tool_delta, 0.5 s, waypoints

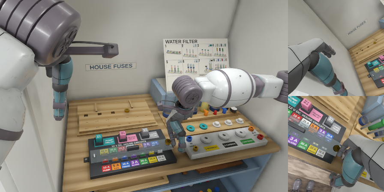R 172 564 557, 18 86 -48, -11 50 86, 40, tips 22 17 145, 22 101 146, 9 54 93. L -189 240 400, -19 96 18, 34 24 -91, 119, tips 22 14 152, 30 -130 154, 6 -130 154. Base. Camera 650, 4 52 85, 100 -7 0

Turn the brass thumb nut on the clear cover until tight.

R543523480501499499498t499500500i500496500m500500499 L499500500 B500501501
